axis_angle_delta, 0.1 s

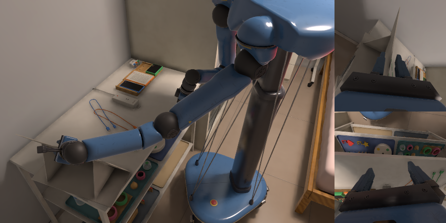R 301 -101 93, 30 -8 -95, 26 97 0, 94. L 804 298 259, 55 -61 -57, -28 -77 57, 30. Base. Camera 410 1002 1054, -3 -74 -67, -100 5 -1

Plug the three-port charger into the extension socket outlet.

right position: 1.2 -2.4 0.0; rotation: -0.57 -0.08 -0.82 1.2
left position: -0.9 1.0 1.0
base: 0.0 0.0 0.0
